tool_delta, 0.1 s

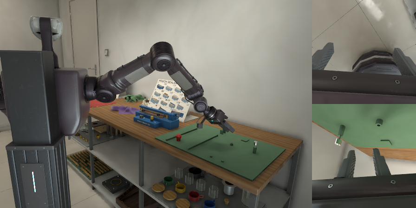R 387 372 1010, 77 64 2, -25 28 93, 32. L -664 589 1373, 0 100 0, 100 0 6, 110. Base. Camera 1237, 0 23 97, 100 -2 0

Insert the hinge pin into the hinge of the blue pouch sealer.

R499469521502492517500 L500500500500500500500 B500500500
